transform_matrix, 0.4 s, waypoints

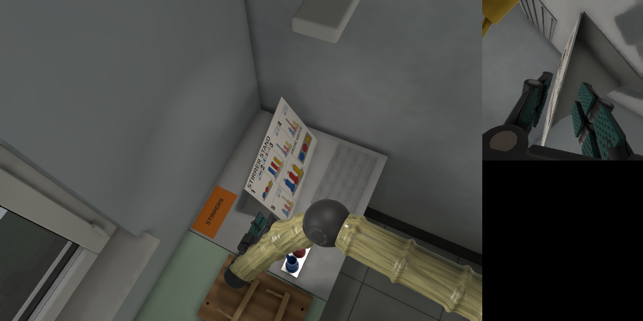R 819 -306 116, 4 -98 -20, 86 14 -49, 40. Base. Camera 528 32 1467, 33 -34 -88, -86 -49 -13
matrix: -0.503 0.863 0.041 0.819 0.154 0.137 -0.979 -0.306 -0.851 -0.486 -0.202 0.116; gripper: 0.040
base: 0.000 0.000 0.000

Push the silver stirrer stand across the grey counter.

matrix: -0.506 0.862 0.038 0.821 0.150 0.132 -0.980 -0.348 -0.849 -0.490 -0.196 0.106
